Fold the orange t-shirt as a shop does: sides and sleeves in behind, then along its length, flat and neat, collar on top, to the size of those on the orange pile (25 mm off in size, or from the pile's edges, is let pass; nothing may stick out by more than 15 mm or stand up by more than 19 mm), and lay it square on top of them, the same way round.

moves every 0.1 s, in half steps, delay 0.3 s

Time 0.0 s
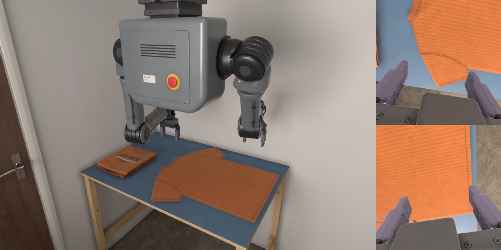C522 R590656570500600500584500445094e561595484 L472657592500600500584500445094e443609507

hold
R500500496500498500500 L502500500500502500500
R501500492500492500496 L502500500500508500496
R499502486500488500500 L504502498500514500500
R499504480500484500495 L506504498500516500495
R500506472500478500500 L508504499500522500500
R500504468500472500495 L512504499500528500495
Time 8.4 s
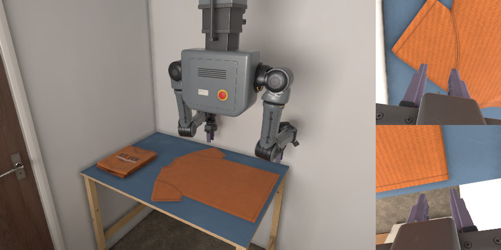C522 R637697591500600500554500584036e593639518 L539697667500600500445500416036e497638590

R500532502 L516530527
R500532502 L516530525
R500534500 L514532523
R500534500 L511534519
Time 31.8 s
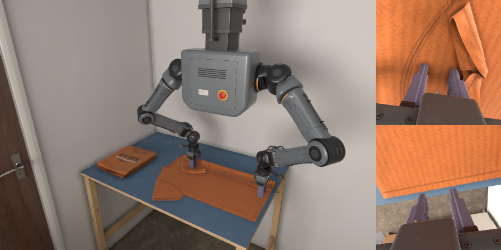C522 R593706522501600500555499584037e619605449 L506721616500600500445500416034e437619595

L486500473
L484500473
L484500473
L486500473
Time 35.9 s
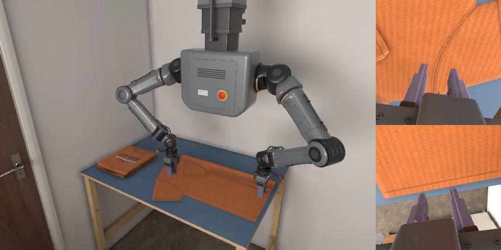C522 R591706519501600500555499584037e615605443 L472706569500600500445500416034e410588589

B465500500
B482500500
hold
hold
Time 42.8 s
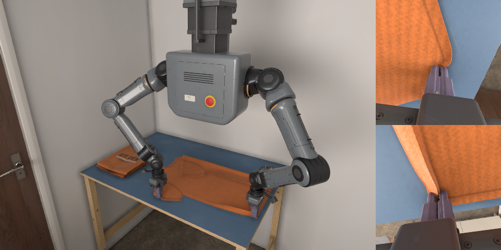C522 R580723502500600500555500583006e599614432 L457723544500600499445499416002e403598562

hold
R502506502
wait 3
R502504502 L502498506
R502500502 L503492508
R502498502 L504484506
R502494502 L504476504
R502490502 L504472506
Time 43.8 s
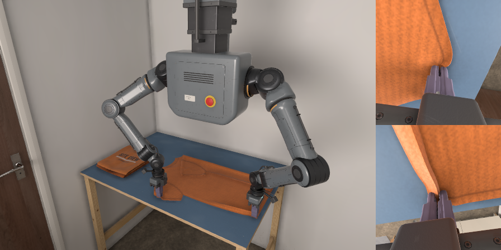C522 R580723503500600500555500583006e599614432 L457722544500600499445499416002e402598563

R502488502 L507468511
R504488504 L509464515
R506486506 L511460517
R505484508 L514456523
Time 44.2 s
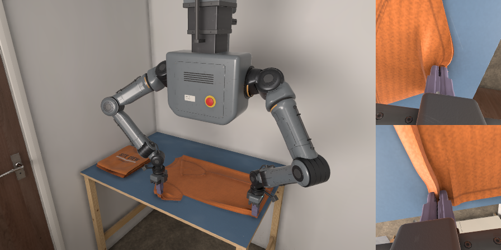C522 R581721503500600500555500583006e599614432 L458717546500600500445500416002e401594566

R505482508 L518454529
R507482511 L522454534
R507484513 L526454536
R507484515 L527456540
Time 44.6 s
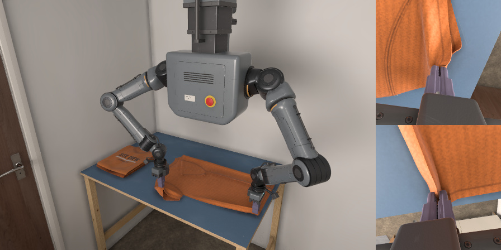C522 R582718504500600500555500584006e599613431 L461707550500600500445500416002e399589572

R509486515 L529460544
R511486515 L531464546
R511486515 L535468549
R511488517 L534470553
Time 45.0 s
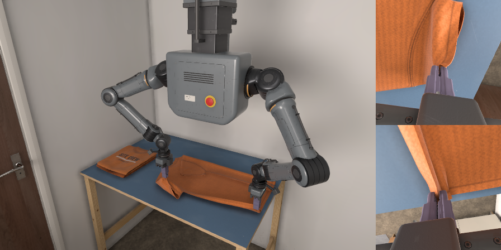C522 R583714507500600500555500584006e598614431 L467697559500600500445500416002e399585580

R511490519 L534474553
R511492519496500502500 L533480550496500502500e529546518
R511494515492498505500 L531486546494500506500e542560525
R513496519490500505500 L530490552491500507500e556564534
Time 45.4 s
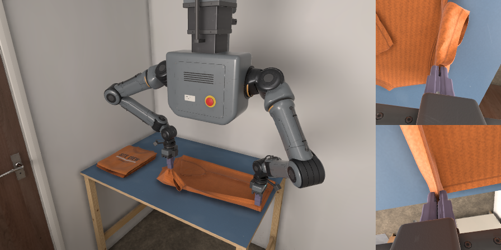C522 R586711511500600500555500584006e594616432 L474690570500600500445500416002e402588585

R513496519490500505500 L534492555487500509500e567558551
R515498517489500507500 L534496555487500509500e568540563
R513498515487500507500 L532498552489500509500e563512575
R507500515487500507500e428534587 L529502548489502507500e560492580
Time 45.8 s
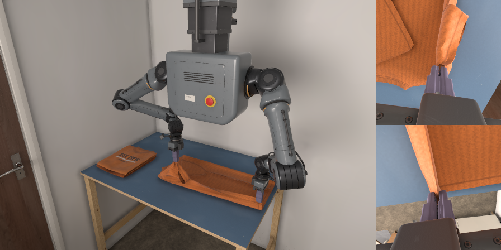C522 R588710515497600495555506583006e577624441 L482687582497600495446494416002e413600593

R511502517489500507500e442528590 L532506552489502507500e561484578
R513502517487500507500e447522591 L538510557487500507500e565486571
R509504519487500507500e462516580 L538514557487500507500e568490559
R509506519487500507500e481512567 L536518557487500507500e567494549
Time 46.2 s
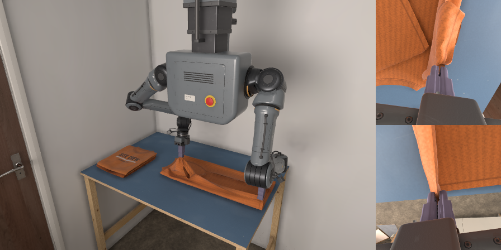C522 R591710518491599486554516582006e559632460 L489687593491599487446484418002e427600609

R511508515485498507500e496510558 L536524553487500507500e567498541
R511508517487498509500e506510551 L535528551489500507500e572498537
R511510515487500507500 L531532548489500509500e574496533
R509512515487500507500 L529534544489500509500e576496529
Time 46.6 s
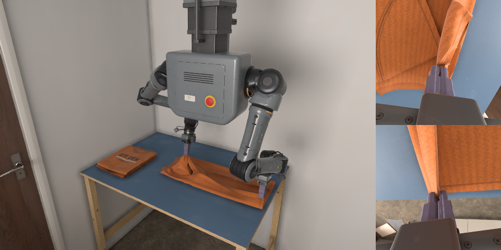C522 R593711522485596477553527580006e554635476 L497690605485596477447472420002e442598621

R509512513487500507500 L529538540489500507500e580496526
R507512513487500507500e524508526 L525542538487500507500e585498520
R507514511487500507500e527506522 L522544534487500507500e589500512
R507516509489500507500 L520544529489500507500e592504504
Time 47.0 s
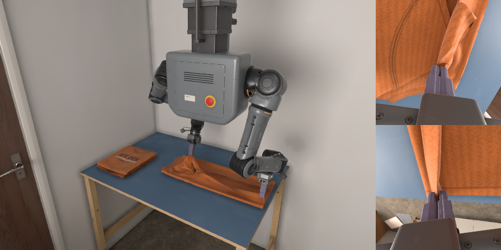C522 R595713526479592468550538578006e558637485 L504698616479592468449462423002e459598628

R505514508489500507500 L516542525491500507500e591510494
R504514506492500505500 L511540519491500507500e587514484
R504512504492500505500 L507538515494500506500e584516478
R502510500492500505500 L505534510494500506500e580520470
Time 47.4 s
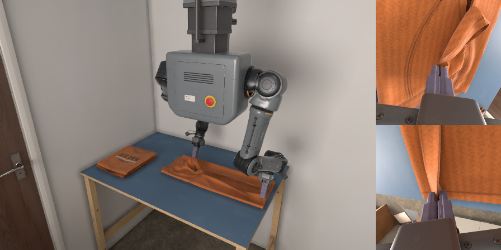C522 R597717528474588460548548574006e564638490 L509707623474588460452452427002e480599628

R502510502494500504500 L503528508494500506500e575524459
R500508502496500504500 L502522506496500504500e567528455
R502506502 L500520504498500504500e558528452
R500506502498500502500 L502514504498500502500e547524457
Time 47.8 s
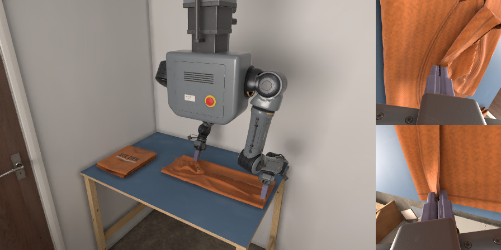C522 R597719529470584454545555570006e568639493 L510715626470584455454446430002e498603622

Le526512476
L502500502
hold
hold
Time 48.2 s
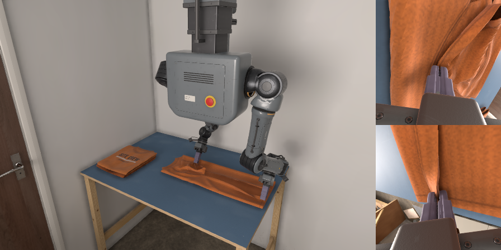C522 R597720529469582452544557569006e570639495 L511719627469582453455443431002e508608613

hold
hold
hold
hold
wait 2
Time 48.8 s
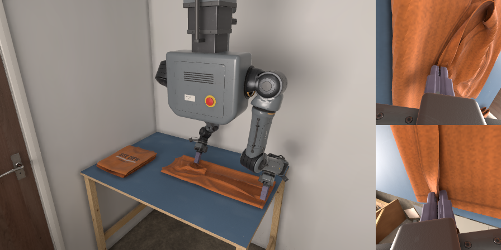C522 R597721529469582452544557569006e570638495 L511719627469582453455443431002e508608613

R500500498500500500509 L498498500500500500510
R498498498500500500514 L498498498500500500516e487492515
R498496498 L496496496e480488523
R496496496500500500519 L496496494500500500522e478488523
R496498494 L496496494e481488519
R496498494500500500509 L496494494500500500520e483492517
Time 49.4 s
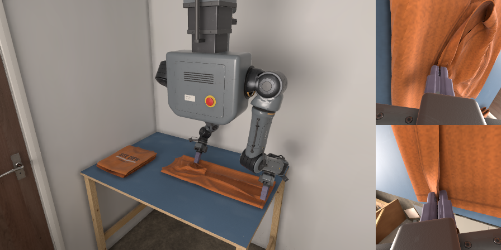C522 R597720529469582452545557569007e569639494 L510718626469582453455443431002e505606616

R496496496 L496494496e483494515
R496498496 L496496496e485494513
R498498496 L496496496
R500498498 L498498496
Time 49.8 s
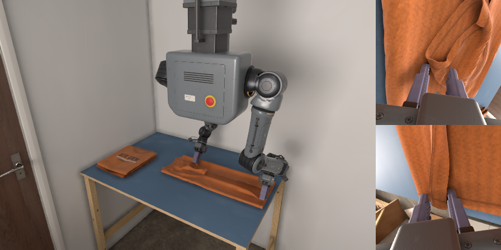C522 R596719528469582452545557569030e567638494 L510717625469582453455443431030e501604620

R502498502 L502496500
R506498506 L504494504
R509496513 L504492506
R509496515 L504492506
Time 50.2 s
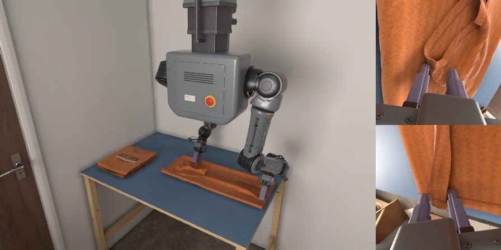C522 R596719527469582452545557569030e567638493 L509717624469583453455443431030e499603621

R509494517 L504488506
R511492517 L502486504502500500500
R511492517 L498486500506500496500
R507490515 L498482498513500491500
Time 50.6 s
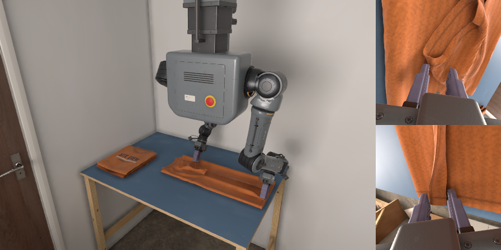C522 R598718530469582452545557569030e569638496 L510715626469583453455444431030e499602622

R505490512506500494500e491500487 L498480496515500489500
R505490512515500489500e484502471 L495480492515500489500
R506488506519500487500 L493482481515500489500
R502488506519500487500 L489482479515500489500
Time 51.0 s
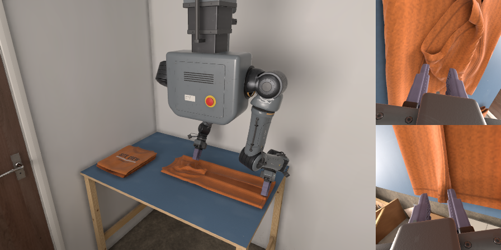C522 R600716534470584454546555570030e569638497 L510711626473588460452452427030e485596629

R500488506519500489500 L486484477515498489500
R500486504519500489500 L484486473515498489500
R498484502519500487500 L482488467515500491500
R498484498519502487500 L480490467515500491500
